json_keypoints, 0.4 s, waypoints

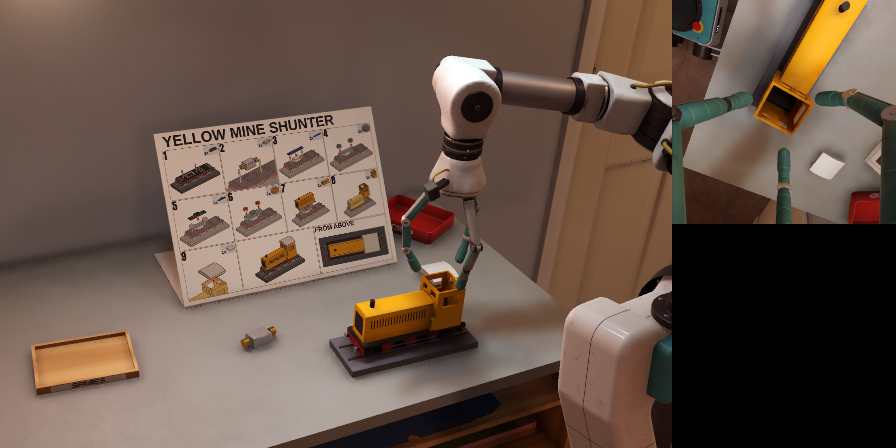R 478 -69 141, 1 0 -100, 99 -16 1, 77, tips 0 -45 200, 39 22 199, -39 22 199. Camera -419 768 878, 72 -50 -48, -54 -84 5
{"arm": {"points": [476.8, -68.4, 260.6, 429.6, -61.0, 140.3, 525.4, -76.2, 140.9], "thumb": [0.0, -45.0, 199.8], "index": [38.9, 22.2, 199.4], "middle": [-39.0, 22.4, 199.5]}}

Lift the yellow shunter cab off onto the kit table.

{"arm": {"points": [475.1, -67.2, 254.4, 427.6, -59.2, 134.4, 522.7, -74.3, 134.4], "thumb": [0.0, -43.4, 199.8], "index": [37.5, 21.3, 199.4], "middle": [-37.6, 21.5, 199.5]}}
